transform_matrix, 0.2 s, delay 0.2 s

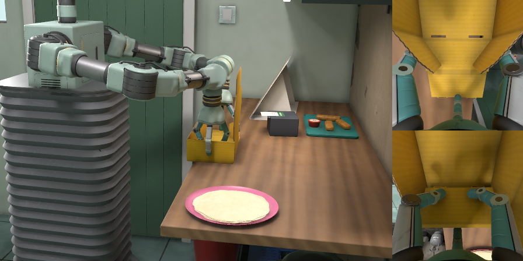R 553 -86 44, -1 8 -100, 88 -47 -5, 55, tips 0 -35 145, 27 14 145, -36 20 146. L 542 180 35, 2 -28 -96, -84 -53 13, 142, tips 0 81 146, 68 -41 147, -76 -43 143. Base. Camera 809 -1655 558, -18 94 -28, 98 20 2
right matrix: 0.471 0.882 -0.010 0.553 0.879 -0.469 0.084 -0.086 0.069 -0.048 -0.996 0.044; gripper: 0.055; thumb: 0.000 -0.035 0.145; index: 0.027 0.014 0.145; middle: -0.036 0.020 0.146
left matrix: 0.542 -0.840 0.024 0.542 -0.803 -0.525 -0.283 0.180 0.250 0.134 -0.959 0.035; gripper: 0.142; thumb: 0.000 0.081 0.146; index: 0.068 -0.041 0.147; middle: -0.076 -0.043 0.143
base: 0.000 0.000 0.000

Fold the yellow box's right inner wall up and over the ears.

right matrix: 0.471 0.882 -0.008 0.553 0.881 -0.469 0.064 -0.088 0.052 -0.037 -0.998 0.033; gripper: 0.060; thumb: 0.000 -0.033 0.147; index: 0.033 0.021 0.148; middle: -0.034 0.020 0.147
left matrix: 0.539 -0.842 0.020 0.541 -0.798 -0.517 -0.310 0.179 0.272 0.151 -0.950 0.030; gripper: 0.141; thumb: 0.000 0.078 0.148; index: 0.068 -0.039 0.148; middle: -0.068 -0.039 0.147
base: 0.000 0.000 0.001
